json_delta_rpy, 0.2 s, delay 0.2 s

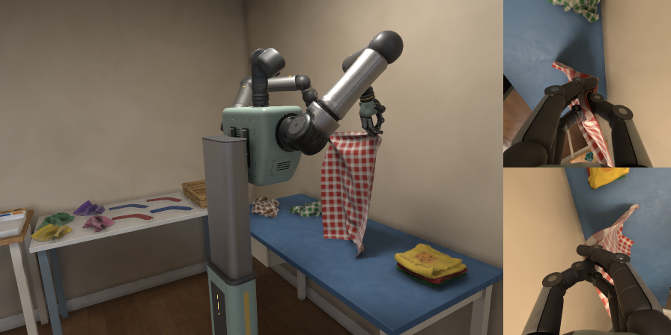R 559 -122 1395, 39 -1 -92, -90 23 -38, 0, tips 0 3 140, 23 -6 141, 0 16 150, -23 -5 141. L 562 182 1338, 34 -12 -93, 88 -31 36, 0, tips 0 0 141, 23 5 141, 0 -15 149, -23 5 142. Base. Camera -630 -1044 1559, 51 84 -21, 85 -53 -5

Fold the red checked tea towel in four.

{"right": {"position": {"x": 15.9, "y": -11.2, "z": 7.0}, "rotation": {"roll": 2.3, "pitch": -1.7, "yaw": -4.8}, "ring": {"ring_x": 0.0, "ring_y": -1.3, "ring_z": 0.6}}, "left": {"position": {"x": 16.2, "y": -9.9, "z": 23.9}, "rotation": {"roll": -0.1, "pitch": -2.1, "yaw": 3.1}}}
